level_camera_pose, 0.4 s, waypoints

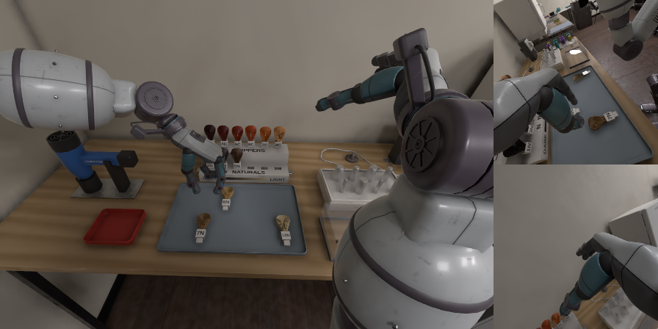R 195 139 401, -37 39 84, 80 -33 50, 119, tips 21 -14 152, 30 130 154, 6 130 155. L -109 431 428, -1 98 -21, -100 -1 0, 18, tips 21 -31 153, 23 -85 155, 8 -54 93. Camera 540, 0 63 77, 100 0 0
R549535350463539584580467550119t500500500i500500500m500500500 L473608357499598479400499500018t500500500i500500500m500500500

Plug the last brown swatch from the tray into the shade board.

L465619342498585448400498499018
